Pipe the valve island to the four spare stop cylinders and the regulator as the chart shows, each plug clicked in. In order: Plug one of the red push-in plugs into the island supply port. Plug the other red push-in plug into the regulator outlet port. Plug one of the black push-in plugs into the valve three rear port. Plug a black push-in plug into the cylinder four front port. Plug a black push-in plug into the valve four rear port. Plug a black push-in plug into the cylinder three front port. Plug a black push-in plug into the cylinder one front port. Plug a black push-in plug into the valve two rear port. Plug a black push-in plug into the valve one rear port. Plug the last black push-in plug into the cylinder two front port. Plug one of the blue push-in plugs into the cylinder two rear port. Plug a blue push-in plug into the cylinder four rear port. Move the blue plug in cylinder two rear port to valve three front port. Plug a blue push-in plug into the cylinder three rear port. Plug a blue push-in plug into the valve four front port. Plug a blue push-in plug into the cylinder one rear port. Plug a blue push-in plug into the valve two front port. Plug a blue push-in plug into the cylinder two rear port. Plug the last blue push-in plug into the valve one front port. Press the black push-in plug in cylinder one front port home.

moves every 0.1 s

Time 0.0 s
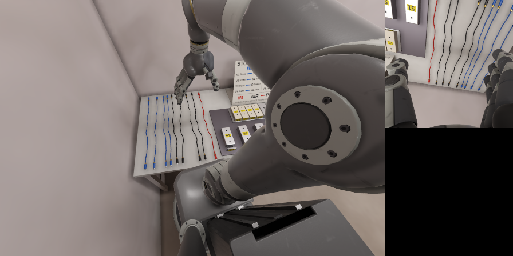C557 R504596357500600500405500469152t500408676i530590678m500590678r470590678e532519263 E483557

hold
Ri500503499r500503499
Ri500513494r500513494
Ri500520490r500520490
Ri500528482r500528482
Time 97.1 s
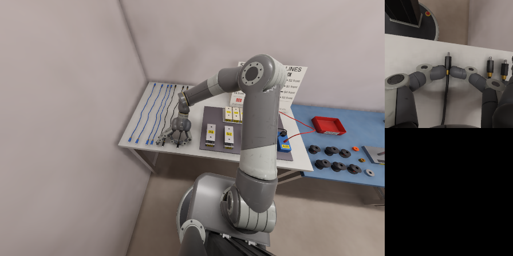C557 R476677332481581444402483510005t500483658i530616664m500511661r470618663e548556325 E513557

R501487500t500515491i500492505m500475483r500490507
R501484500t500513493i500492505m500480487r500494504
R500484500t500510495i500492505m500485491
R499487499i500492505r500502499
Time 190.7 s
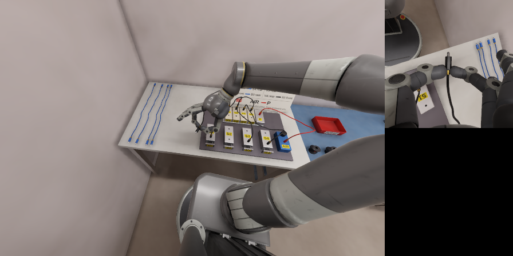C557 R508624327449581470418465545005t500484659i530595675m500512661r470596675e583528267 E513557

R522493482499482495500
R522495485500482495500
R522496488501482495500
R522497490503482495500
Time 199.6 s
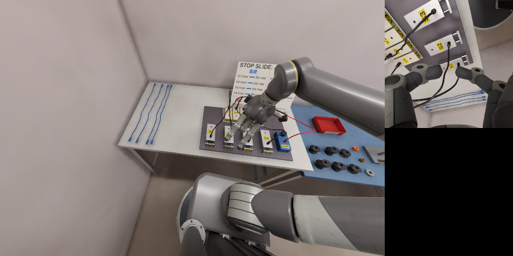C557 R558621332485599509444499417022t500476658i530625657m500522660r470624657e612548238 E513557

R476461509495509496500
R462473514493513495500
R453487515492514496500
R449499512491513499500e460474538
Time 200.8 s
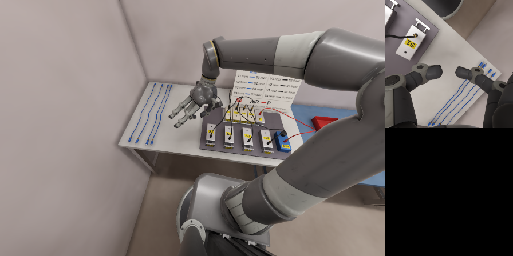C557 R503622341481596479414474457022t500476658i530625657m500522660r470624657e573527277 E513557

R461516505494508503500e512522546
R459519505494509502500e506524548
R456520505493510501500e493522546
R454521505492510500500
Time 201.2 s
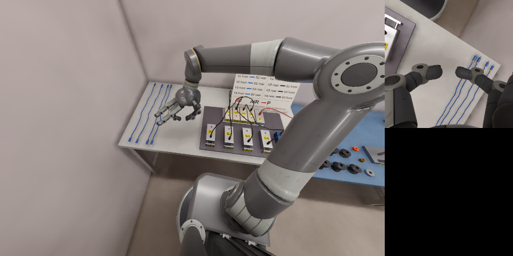C557 R484629342477593471409469472022t500476658i530625657m500522660r470624657e573537297 E513557

R455523506492510499500
R455524507492509498500
R455524508491509496500
R454526508491509495500
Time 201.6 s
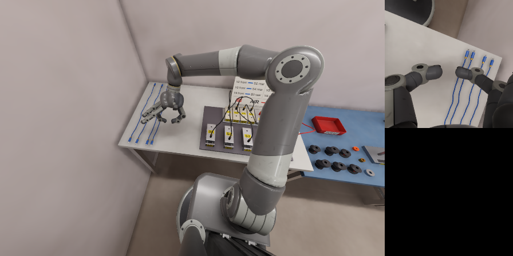C557 R464639345478590462404473490022t500476658i530625657m500522660r470624657e559546315 E513557

R454528508490509495500
R455530507490509495500
R457533506490508495500
R461534503491507496500
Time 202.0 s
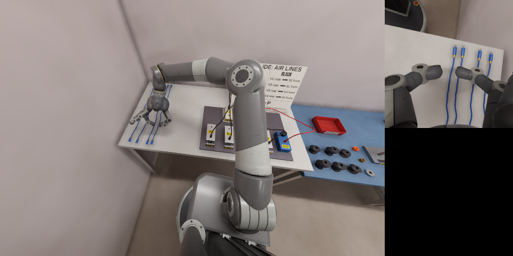C557 R445652347481584450402481505022t500476658i530625657m500522660r470624657e540562330 E513557

R469533500493505498500
R478531498495504499500
R488526496
R495518496499501500500
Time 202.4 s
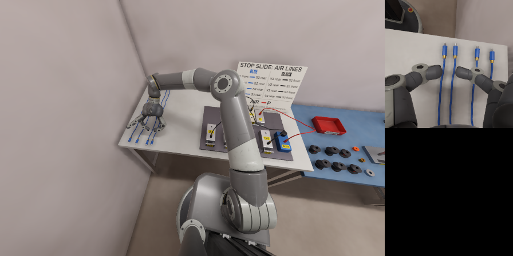C557 R437664346480581445402484511022t500476658i530625657m500522660r470624657e530573335 E513557

R499509497
hold
hold
hold
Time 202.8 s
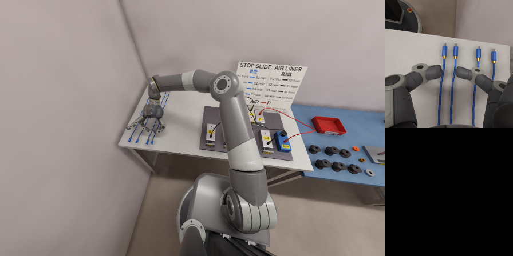C557 R436665346480581445402484511022t500476658i530625657m500522660r470624657e529575336 E513557

R499504494
R498509488
R498515483500501500500
R498520481499501500500
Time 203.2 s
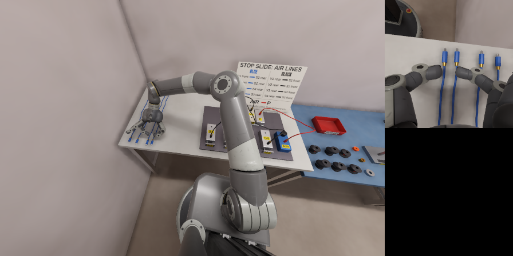C557 R436670340480581445402484512022t500476658i530625657m500522660r470624657e530575336 E513557

R499520485
R499518491
R500513496
R500508499
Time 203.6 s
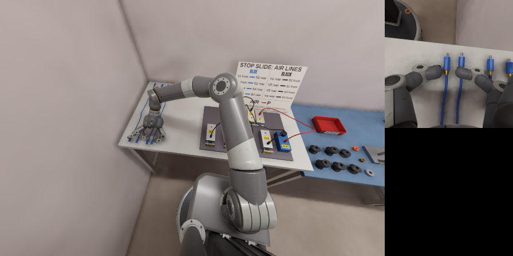C557 R435677337480581444402484512022t500476658i530625657m500521659r470624657e529578337 E513557

hold
hold
R500502500t500505501m500498502
Rt500506500m500497501
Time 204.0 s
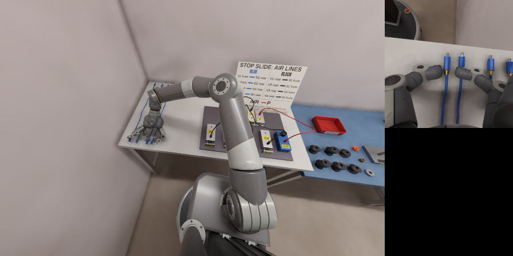C557 R435677337479581445402484513018t500478658i530625657m500520659r470624657e529578337 E513557

Rm500497501
Rt500504500m500495500
hold
Rt500502501m500496501
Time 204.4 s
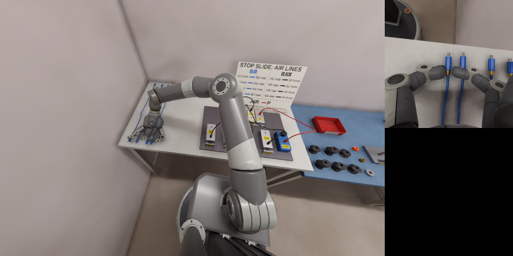C557 R435677337480581445402484512009t500483657i530625657m500515660r470624657e529578337 E513557

Rt500502501m500495501
Rt500503501m500495500
Rt500503501m500494500
Rt500502498i500499501m500494496r500499501
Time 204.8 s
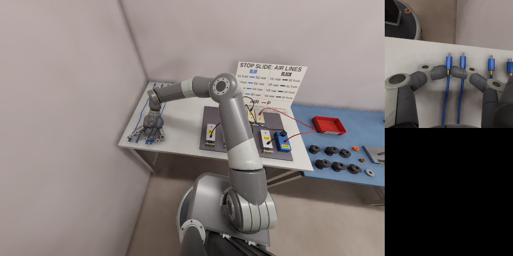C557 R435677337480581445402484513005t500484658i530625657m500513662r470624657e529578337 E513557

Rt500508494i500496503m500484489r500494505
Rt500515489i500492506m500475481r500493506
Rt500517489i500492507m500473480r500492506
R500497500t500518489i500492506m500472480r500492506
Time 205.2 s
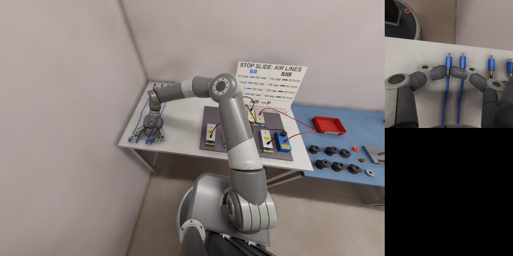C557 R435677337480581445402484512005t500484658i530618663m500513661r470617663e529578337 E513557

R500493500i500492506r500492506
R500487500t500517490i500491506m500473482r500492505
R501483500t500513492i500495503m500478486r500492505
R501483500t500510494i500499501m500483490r500492505
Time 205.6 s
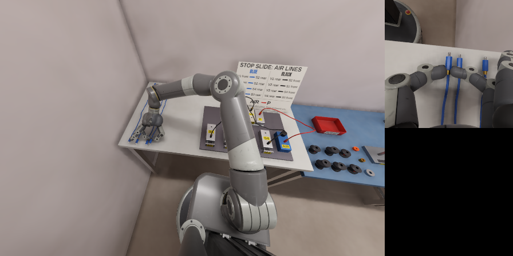C557 R435672337479581445402484513005t500484658i530603674m500512661r470607670e530575336 E513557

R500487499t500508495m500485491r500492505
R500493499i500505497r500492505
Rr500492504
R500500500
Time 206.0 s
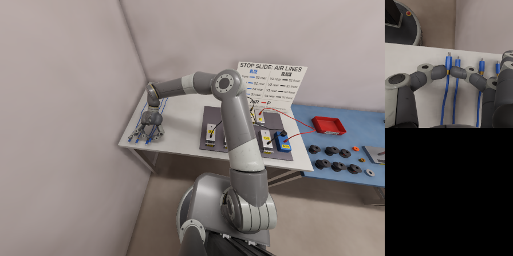C557 R435669337480581445402484512005t500484658i530606672m500512661r470598675e530573335 E513557

hold
Ri500501499r500497501
R501499500
R502492501
R505483503499500501500
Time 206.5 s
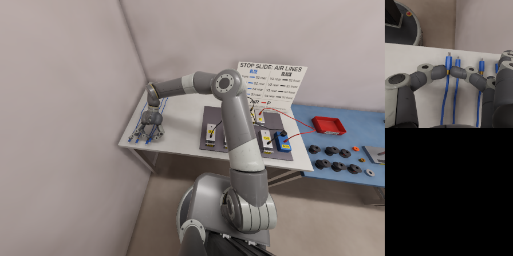C557 R436668337480581444402484512005t500484659i530603673m500512661r470594677e531572335 E513557

R511473507498501501500
R518464510496501501500
R523459513495501501500t500511493m500483489
R526458515494501501500t500512492m500480487r500501500
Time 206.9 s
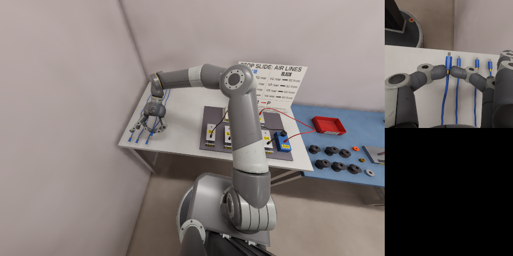C557 R443653341477578441403483515005t500484659i530603674m500512661r470594677e537566332 E513557

R530459515494500501500t500514491m500478485
R534462514495499500500t500516489m500475483
R538466512496497499500t500517488m500473481
R542469510497495499500t500518487m500472479r500499500e517492494
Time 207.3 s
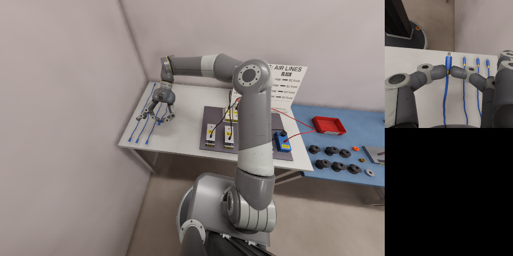C557 R457636347477573436403483515005t500484659i530603674m500512661r470595676e546561329 E513557

R544472508498493499500e517492493
R546474507499492498500e514491492
R547477505499491497500
R549480505500490497500
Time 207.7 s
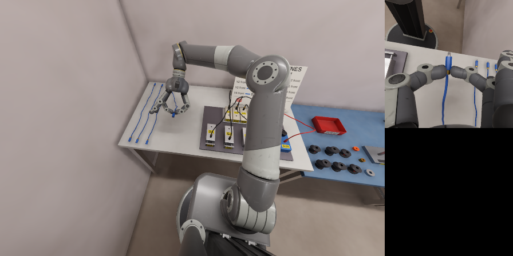C557 R477624350485573434401484505005t500484659i530603674m500512661r470594677e554556325 E513557

R550481505501489498500
R550482504501489497500
R550483503502489497500
R550484502502488497500
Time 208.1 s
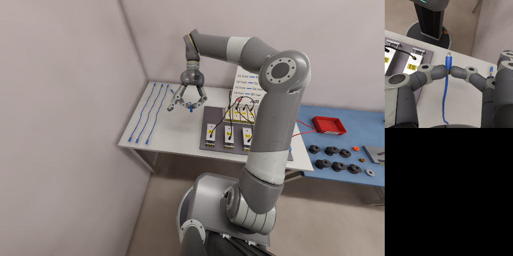C557 R499616352496576435402486489005t500484659i530603674m500512661r470594676e559550319 E513557

R551485501502488497500
R550486501503488497500
R551487502503487497500
R552487502503487498500e506485480
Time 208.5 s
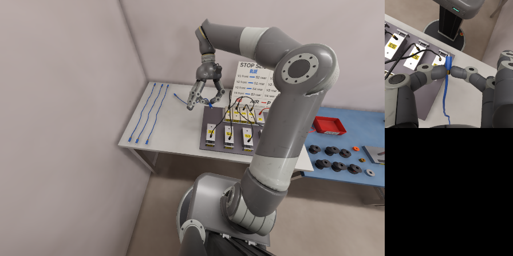C557 R521610353509579439405489472005t500484659i530603674m500512661r470594676e562542310 E513557

R552489502504487499500e509485478
R553491501505486499500e508484475
R552495501507485500500e510484473
R549500501508484501500e513486471
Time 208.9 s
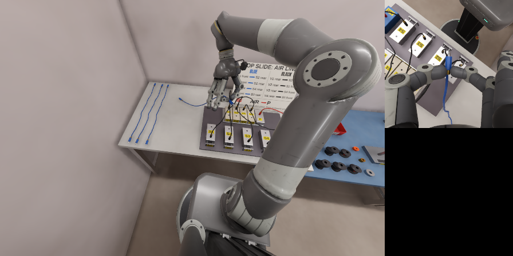C557 R544606354520584449412492452005t500484659i530603674m500512661r470594676e567536299 E513557

R539509500508485504500
R525518499509486506500
R512526499510488509500
R503529499511490511500
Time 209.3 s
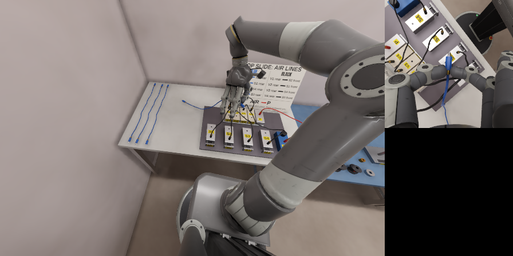C557 R556614355521591465425492434005t500484659i530603674m500512661r470594676e575532288 E513557

R500528499512493513500
R500525499512495514500m500473481e524500472
R501522498512496515500e527502471
R502520499513497515500e529504470
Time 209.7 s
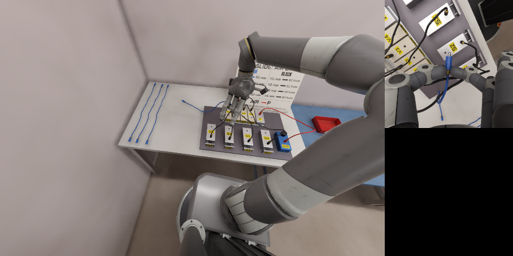C557 R556626354505598482433490426005t500484659i530603674m500512661r470594676e584532277 E513557

R502518499513499515500t500519487m500471479
R501517498513500515500
R501518499513500515500
R501520499513500515500
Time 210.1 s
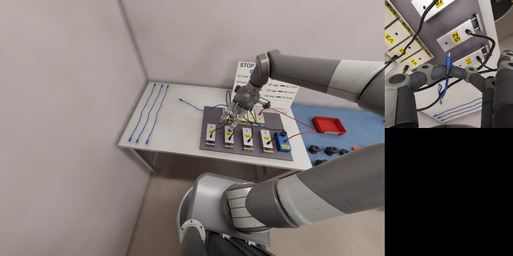C557 R556634354484599501437490423004t500484659i530603674m500512661r470594676e598536265 E513557

R501524499512500515500
R501527499512500515500
R499529500511500514500
R498530501510500511500
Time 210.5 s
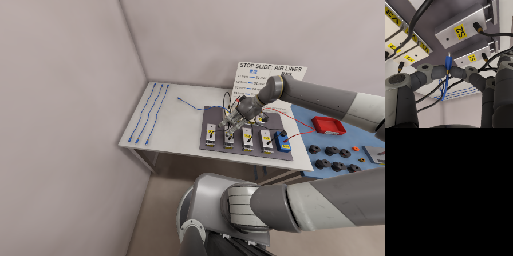C557 R555645355463591517439490422004t500484659i530603674m500512661r470594676e614549256 E513557

R498527501507500508500
R498521500505500505500
R499512500
hold
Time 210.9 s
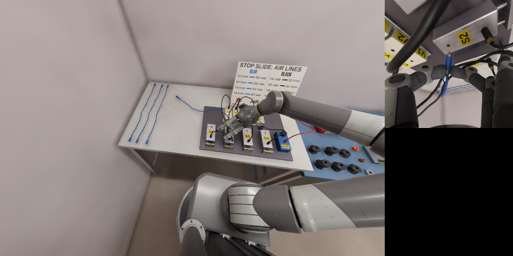C557 R554654355456586524440491421004t500484659i530603673m500512661r470594676e621557254 E513557

R500501500501500500500
R500500500
hold
hold
